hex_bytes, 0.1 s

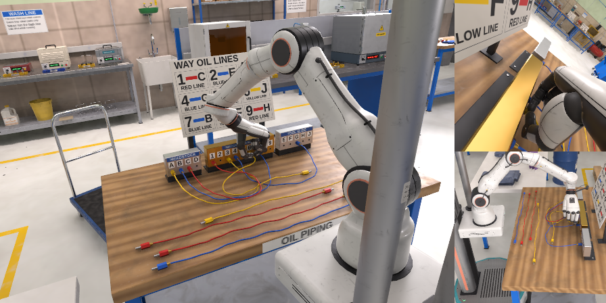R 73 545 1149, 5 100 3, 91 -6 41, 0, tips 23 56 155, 27 76 157, 9 64 89, -14 61 79, -32 60 72. Base. Camera 590, -3 41 91, 100 6 0

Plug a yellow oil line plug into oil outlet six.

7F7803805800800800FFF7F97CC80E7FA82D80D800800800800800800800800800800800800
